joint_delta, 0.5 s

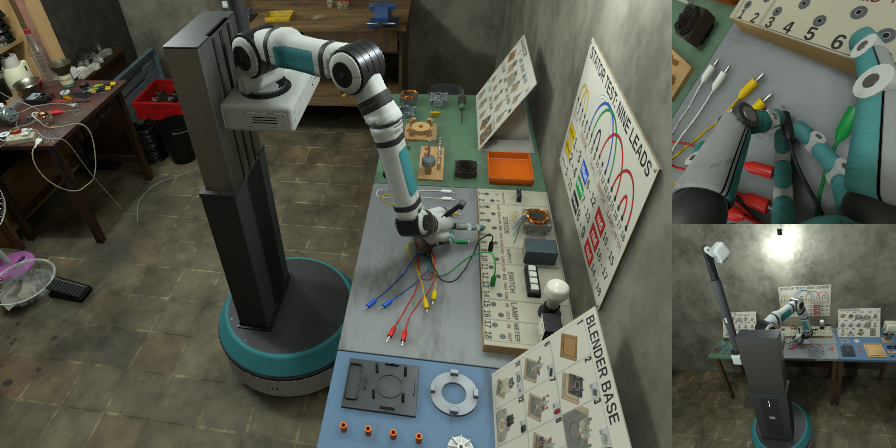R joints 32 77 84 74 55 19, 599 -104 23, 39 68 -62, -25 -57 -78, 9, tips 0 -12 146, 91 -30 144, 10 11 146, -8 8 144, -91 -29 144. Torso joints 840. Base. Camera 557 -1238 1017, -19 73 -66, 98 20 -7

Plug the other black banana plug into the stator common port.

R462384575435396477491t500516489i500500500m489487491r508491493l500500500 B500500500
